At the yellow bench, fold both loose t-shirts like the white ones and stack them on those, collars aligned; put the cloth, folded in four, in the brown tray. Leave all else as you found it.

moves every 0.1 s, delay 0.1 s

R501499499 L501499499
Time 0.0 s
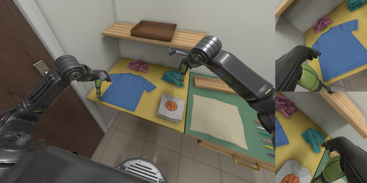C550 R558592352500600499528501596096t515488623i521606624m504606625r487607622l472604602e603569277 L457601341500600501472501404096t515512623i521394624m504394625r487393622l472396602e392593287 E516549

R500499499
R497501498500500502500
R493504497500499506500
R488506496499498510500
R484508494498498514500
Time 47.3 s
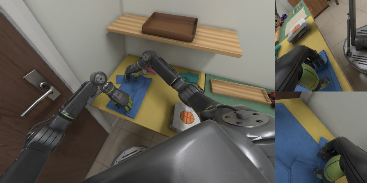C555 R491639370500600501401500513030t514524624i521569626m504569626r488569622l473570610e563603313 L478638316500600500408500539036t515479624i521428625m504428625r487427621l473425610e418601266 E477554

R500502499
R500505499
R499506499
R499506499
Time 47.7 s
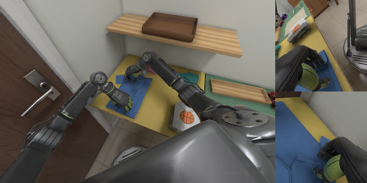C555 R491640370500600501401500514028t515525624i521568625m504569626r488569622l473571610e563603313 L478638316500600500408500539036t515479624i521428625m504428625r487427621l473425610e418601266 E477554

R500506499
R500506499
R500503499
hold
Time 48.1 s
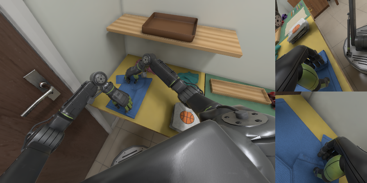C555 R491643370500600501401500514028t515525624i521568625m504569626r488569622l473571610e562604312 L478638316500600500408500539036t515479624i521428625m504428625r487427621l473425610e418601266 E477554

R500499499500500500500
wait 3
R499500499
hold
hold
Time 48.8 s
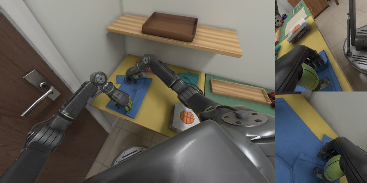C555 R491644370500600500401500514028t515525624i521568625m504569626r488569622l473571610e562604312 L478638316500600500408500539036t515479624i521428625m504428625r487427621l473425610e418601266 E477554

hold
R501498499t500504500i500496500m500494499r500495500l500495500
Ri500495500
R501499498t500504500m500494500r500495500l500495500
R501499498t500504500i500495500m500495500r500495500l500494500
Ri500495500m500496500r500495500l500494500
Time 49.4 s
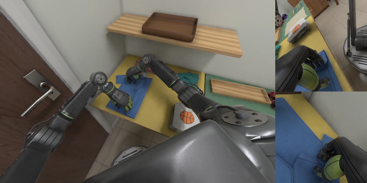C555 R491644370500600500401500514020t515529624i521564625m504563625r488564622l473566610e562604312 L478638316500600500408500539036t515479624i521428625m504428625r487427621l473425610e418601266 E477554

R501498499t500503500i500495500m500495500r500495500l500494500
Rt500504500i500495500m500495500r500495500l500494500
R501499499t500504500i500495500m500495500r500495500l500494500
Rt500504500i500495500m500495500r500495500l500494500
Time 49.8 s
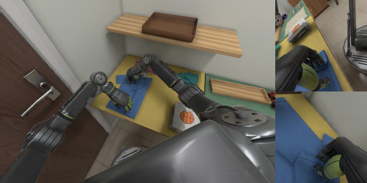C555 R492644370500600500401500514011t515532624i521558625m504557625r488558622l472559610e563604312 L478638316500600500408500539036t515479624i521428625m504428625r487427621l473425610e418601266 E477554

R501499499t500504500i500494500m500495500r500495500l500494500
Rt500504500i500494500m500495500r500495500l500494499
Rt500505500i500494499m500494500r500494500
Rt500505500i500494498
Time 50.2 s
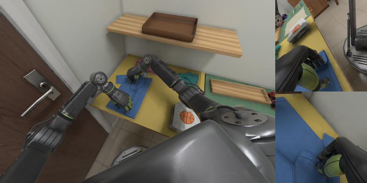C555 R492644370500600500401500514000t515537624i521552626m504551626r488552622l472551610e563604312 L478638316500600500408500539036t515479624i521428625m504428625r487427621l473425610e418601267 E477554

Rt500506500
Rt500508498i500495499m501497499
Rt502522492i499489496m501494497
Rt504533485i498482492m501491495
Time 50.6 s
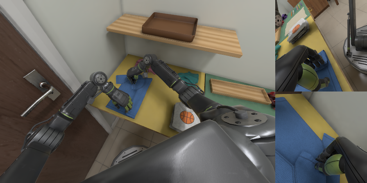C555 R492644370500600500401500514000t515537626i521549625m504548626r488548622l472549609e563604312 L478638316500600500408500539036t515479624i521428625m504428625r487427621l473425610e418601267 E477554

Rt504536482i497480490m501490494
hold
hold
hold
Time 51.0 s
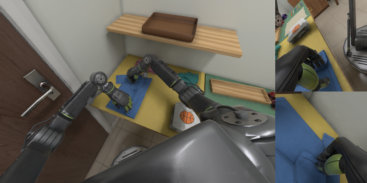C555 R492644370500600500401500514000t515539625i521550626m502547625r488547622l472549609e563604312 L478638316500600500408500539036t515479624i521428625m504428625r487427621l473425610e418601267 E477554

R501495498i497479490
R503492497
R504490497
R504490498
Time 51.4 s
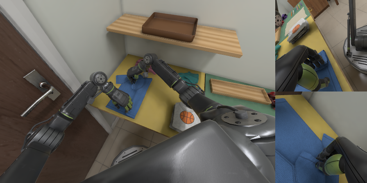C555 R493642370500600501401500514000t515540625i522550626m502547625r488547622l472549609e564604312 L478638316500600500408500539036t515479624i521428625m504428625r487427621l473425610e418601266 E477554

R503490498
R503491498
hold
hold
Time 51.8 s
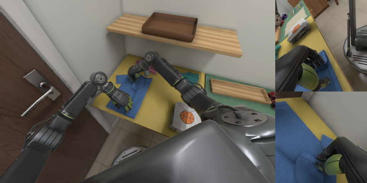C555 R495639369500600500401500514000t515540625i522550626m502547625r488547622l472549609e566603312 L478638316500600500408500539036t515479624i521428625m504428625r487427621l473425610e418601266 E477554

hold
hold
hold
R505491496502501500500
R511484493504503499500
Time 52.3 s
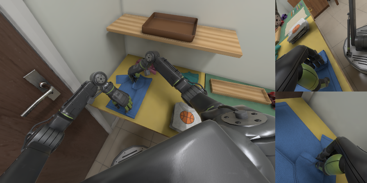C555 R495638369500600501401500514000t515540625i522550626m502547625r488547622l472549609e566603312 L478638316500600500408500539036t515479624i521428625m504428625r487427621l473425610e418601266 E477554

R514483492504504499500
R513483492504504499500
R512483493505504499500e513501494
R512483493505504499500
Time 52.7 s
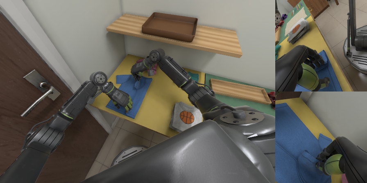C555 R501631366502600508402500520000t515540625i522550626m502547625r488547622l472549609e573602310 L478638316500600500408500539036t515479624i521428625m504428625r487427621l473425610e418601267 E477554

R515485492504505499500
R518486491504505499500
R518488490504506499500
R518487490504506499500
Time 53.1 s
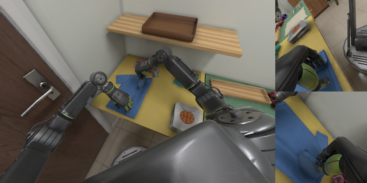C555 R508625363504599514404500527000t515540625i522550626m502547625r488547622l472549609e581602306 L478637316500600500408500539036t515479624i521428625m504428625r487427621l473425610e418601267 E477554

R518487490504506498500
R518488491504506498500
R519493491
R520498490
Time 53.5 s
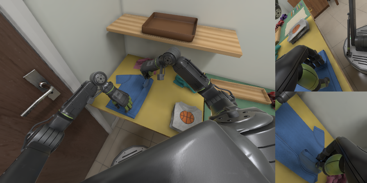C555 R516620360507598520406500535000t515540625i522550626m502547625r488547622l472549609e590600302 L478637316500600500408500539036t515479624i521428625m504428625r487427621l473425610e418601267 E477554

R520500490
R520501491
R519504491
R517507492
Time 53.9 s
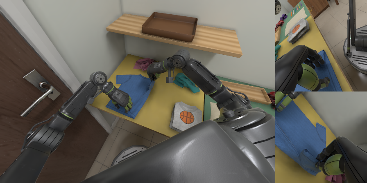C555 R525621356507598520406500535000t515540625i522550626m502547625r488547622l472549609e599597296 L478637316500600500408500539036t515479624i521428625m504428625r487427621l473425610e418601267 E477554

R509505495
R503501498
hold
R499499499
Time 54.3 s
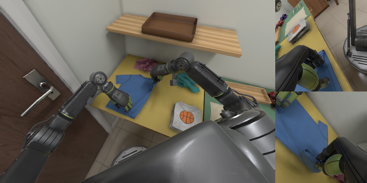C555 R529623355507598520406500535000t515540625i522550626m502547625r488547622l472549609e603595292 L478637316500600500408500539036t515479624i521428625m504428625r487427621l473425610e418601267 E477554

hold
hold
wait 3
R493500501
R488501503
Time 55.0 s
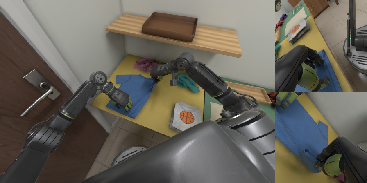C555 R529623354507598519406500535000t515540625i522550626m502547625r488547622l472549609e603595292 L478637316500600500408500539036t515479624i521428625m504428625r487427621l473425610e418601267 E477554

R486501505
R485501504
R486501504
R486501504
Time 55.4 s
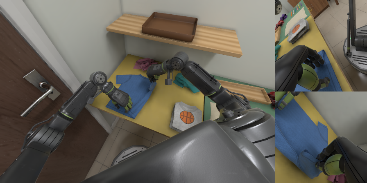C555 R523624357507598519406500535000t515540625i522550626m502547625r488547622l472549609e598598295 L478637316500600500408500539036t515479624i521428625m504428625r487427621l473425610e418601267 E477554

R485504505499498501500
R483509506496495501500
R483510506495494501500
R484510506495494502500
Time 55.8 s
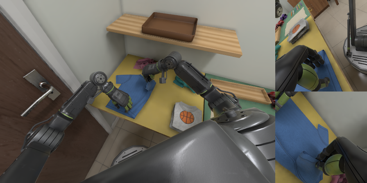C555 R517627359506598517405500532000t515540625i522550626m502547625r488547622l472549609e591601300 L478637316500600500408500539036t515479624i521428625m504428625r487427621l473425610e418601267 E477554

R484510506495494502500
R483510506496494502500
R486511505496495501500
R488512504496496501500
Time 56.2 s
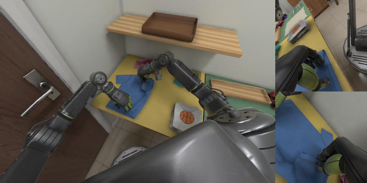C555 R509632362502600509403500523000t515540625i522550626m502547625r488547622l472549609e583603304 L478637316500600500408500539036t515479624i521428625m504428625r487427621l473425610e418601267 E477554

R489511503497496501500
R489511503497496501500
R489512503497497500500
R489511503497497500500
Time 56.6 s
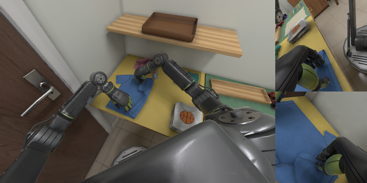C555 R505638364500600503401500516000t515540625i522550626m502547625r488547622l472549609e577604307 L478637316500600500408500539036t515479624i521428625m504428625r487427621l473425610e418601267 E477554

R494506502498498500500
R498500500
R500498499
hold
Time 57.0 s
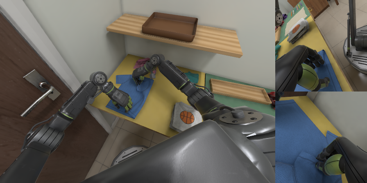C555 R502641365500600500401500514000t515540625i522550626m502547625r488547622l472549609e573604308 L478637316500600500408500539036t515479624i521428625m504428625r487427621l473425610e418601266 E477554

hold
R499500501
R497501502
R496501502
R497501502
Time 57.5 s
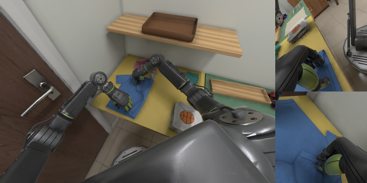C555 R501641366500600500401500514000t515540625i522550626m502547625r488547622l472549609e572604309 L478637316500600500408500539036t515479624i521428625m504428625r487427621l473425610e418601267 E477554

R498501501
hold
hold
hold
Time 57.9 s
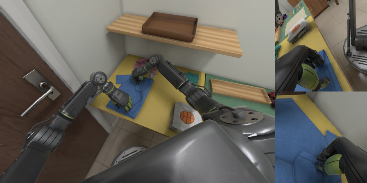C555 R501642367500600500401500514000t515540625i522550626m502547625r488547622l472549609e571604309 L478637316500600500408500539036t515479624i521428625m504428625r487427621l473425610e418601267 E477554

R498498499t504533483i496480490
R497498499t503522489i498489495m502497497r500504500l499505501
R496499500t501501497i499507500m501511500r499514501l499513501
R496499500t500486500i500516500m500521501r500517500l500520501
R497498499t500482501i499518500m501516500r500518500l501515500
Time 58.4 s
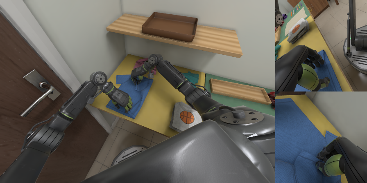C555 R499642367500600500401500514000t515541623i522554626m503553625r487555622l471557610e570604309 L478637316500600500408500539036t515479624i521428625m504428625r487427621l473425610e418601267 E477554

R497498499t500482502i499515500m501513500r501510499
R496499499t500493501i499507500r500506500l501505499
R496499500i499501500r500502500
R496498500t500501500
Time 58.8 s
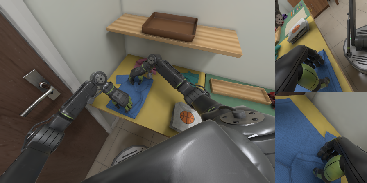C555 R498642367500600500401500514031t515523625i521570626m504569625r488569622l472570609e569604310 L478637316500600500408500539036t515479624i521428625m504428625r487427621l473425610e418601267 E477554

R497498499
R498499499
hold
hold
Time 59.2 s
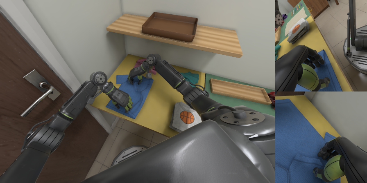C555 R497642367500600500401500514030t515524625i521569626m504570625r487570622l472572609e568604310 L478637316500600500408500539036t515479624i521428625m504428625r487427621l473425610e418601267 E477554

hold
R496495500
R492491501
R490490502
R489490503500501500500
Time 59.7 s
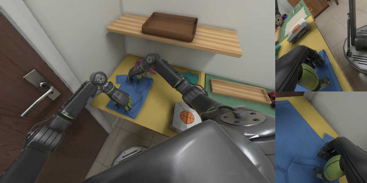C555 R495641368500600500401500514030t515524625i521569626m504570625r487570622l472572609e567604311 L478637316500600500408500539036t515479624i521428625m504428625r487427621l473425610e418601267 E477554

R485491503500506500500
R481490504500511500500
R480490505500514500500
R479490506501514501500
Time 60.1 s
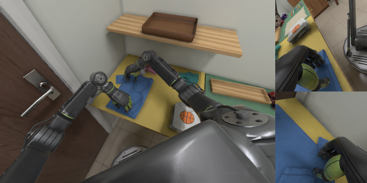C555 R489637370500600500403500522030t515524625i521569626m504570625r487570622l472572609e562603313 L478637316500600500408500539036t515479624i521428625m504428625r487427621l473425610e418601266 E477554

R480490506501514500500
R480490505500514500500
R480490505500514500500
R481491505501513500500
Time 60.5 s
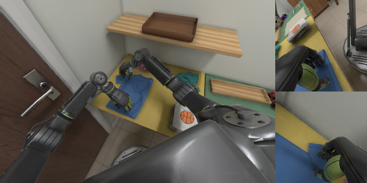C555 R480633373500600500410500543030t515524625i521569626m504570625r487570622l472572609e555603315 L478637316500600500408500539036t515479624i521428625m504428625r487427621l473425610e418601267 E477554

R488494503501508500500
hold
R500498499
R500499498500500500500
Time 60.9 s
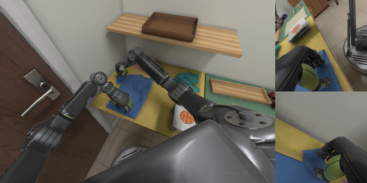C555 R475631375500600500416500554030t515524625i521569626m504570625r487570622l472572609e551602315 L478637316500600500408500539036t515479624i521428625m504428625r487427621l473425610e419601267 E477554

R500499499
L499498499500499500500t500495500i500505500m500505500r500505500l500504500
L499497499500493500500t500492499i500504499m500502500l500505500
L499496500500487500500t500496500i500504500m500504500l500503500
L499496500500484500500t500492498i500505499l500502500
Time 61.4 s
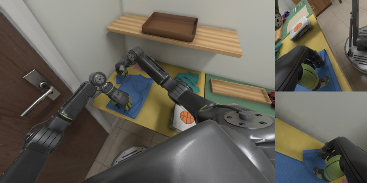C555 R475631375500600500416500554030t515524625i521569626m504570625r487570622l472572609e550602315 L478637316500600500405500532028t515474624i521432625m504431625r487432621l472429610e418602266 E477554

L499496500500483500500t501484496i500509498m500505499
L499496500501484500500t500497500i500501500m500501500
L498496500501484500500t500506502i500497501
L499496500500484500500
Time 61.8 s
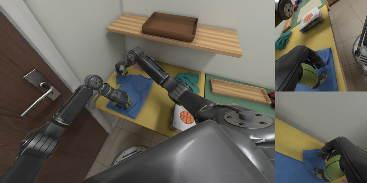C555 R475631375500600500416500554030t515524625i521569626m504570625r487570622l472572609e551602315 L478635316500600500400500507015t516465623i521437624m504434625r487432621l472430610e415604261 E477554

L499496500500484500500
L499496500500484500500
L499496500500484500500
L499496500500484500500
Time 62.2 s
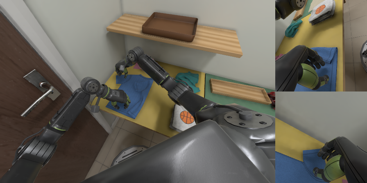C555 R475631375500600500416500554030t515524625i521569626m504570625r487570622l472572609e551602315 L477634317500600500402500482025t515473625i521433625m504433625r487432621l472430610e413607257 E477554

L499495500500484500500
L500496500500484500500
L499496500500484500500
L499497500500484500500
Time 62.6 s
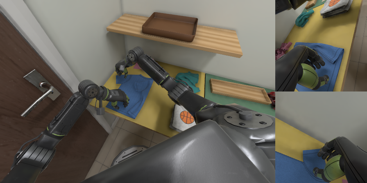C555 R475631375500600500416500554030t515524625i521569626m504570625r487570622l472572609e551602315 L477633317500600500409500459025t515473625i521433625m504433625r487432621l472430610e412609254 E477554

L499499499500484500500
L498499499500484500500
L498499499500484501500
L499499500500484501500
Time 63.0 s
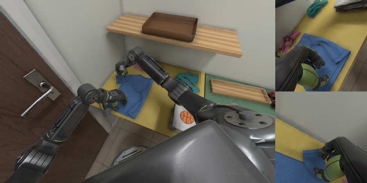C555 R475631375500600500416500554030t515524625i521569626m504570625r487570622l472572609e551602315 L476632318500600500422500437025t515473625i521433625m504433625r487432621l472430610e412611250 E477554

L499499500500485500500
L498499500501485500500
L499499499501484500500
L499500499500484500500
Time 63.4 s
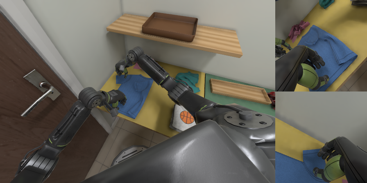C555 R475631375500600500416500554030t515524625i521569626m504570625r487570622l472572609e550602315 L476632318500600500440501420025t515473625i521433625m504433625r487432621l472430610e414614248 E477554

L499499500500484501500
L499499500500484501500
L499499499500484500500
L498499499500484500500
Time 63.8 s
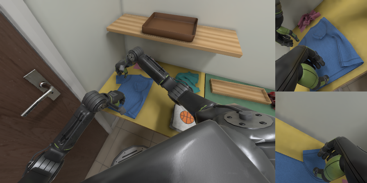C555 R475631375500600500416500554030t515524625i521569626m504570625r487570622l472572609e550602316 L475632318500600500462500408025t515473625i521433625m504433625r487432621l472430610e418617246 E477554

L498499499500485500500
L499499500500491500500
hold
hold
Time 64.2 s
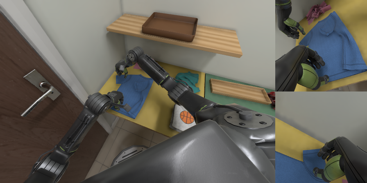C555 R475631375500600500416500554030t515524625i521569626m504570625r487570622l472572609e550602316 L475632319501600500478500402025t515473625i521433625m504433625r487432621l472430610e422619245 E477554

hold
Le493494504
Le479484511
Le470476516
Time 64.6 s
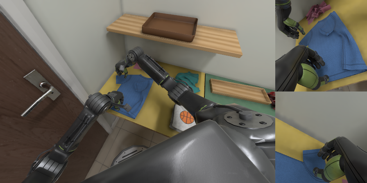C555 R475631375500600500416500554030t515524625i521569626m504570625r487570622l472572609e550602316 L475632319500600500478500402025t515473625i521433625m504433625r487432621l472430610e421618246 E477554

Le470472518
L500499499500500500500e473470518
Le476468518
Le478466518
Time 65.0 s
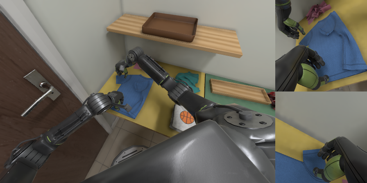C555 R475631375500600500416500554030t515524625i521569626m504570625r487570622l472572609e551602315 L475633318500600500478500402025t515473625i521433625m504433625r487432621l472430610e408607253 E477554

Le481465518
Le484463518
R497501501 L501505497498501499500 B500500500
hold
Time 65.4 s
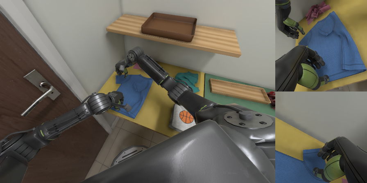C555 R475631375500600500416500554030t515524625i521569626m504570625r487570622l472572609e550602316 L475633319500600500478500402025t515473625i521433625m504433625r487432621l472430610e402598259 E477554

B500500501
L502504496499501499500
hold
hold
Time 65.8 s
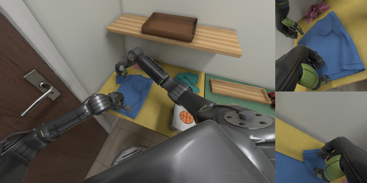C555 R474631375500600500416500554030t515524625i521569626m504570625r487570622l472572609e550602316 L476634317501600499477499403025t515473625i521433625m504433625r487432621l472430610e402599258 E477554

hold
L499499499
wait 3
B499499500
B493492500
B483482500
